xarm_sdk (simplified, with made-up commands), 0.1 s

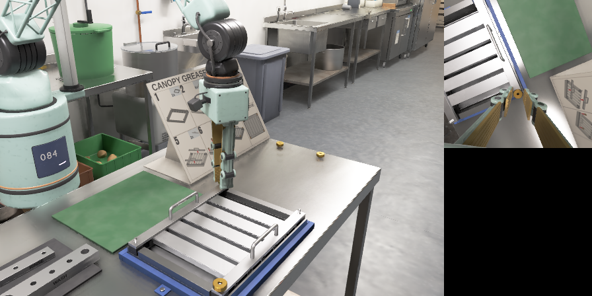R 807 83 939, 0 0 -100, -86 52 0, 32. Base. Camera 1357 -640 1422, -56 73 -41, 79 61 0
arm.set_servo_cartesian([806.8, 82.8, 939.4, -179.9, 0.0, -121.1])
arm.set_gripper_position(153)
base.move(0.0, 0.0, 0.0)

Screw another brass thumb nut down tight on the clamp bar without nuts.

arm.set_servo_cartesian([806.8, 82.7, 939.4, -179.9, 0.0, -99.9])
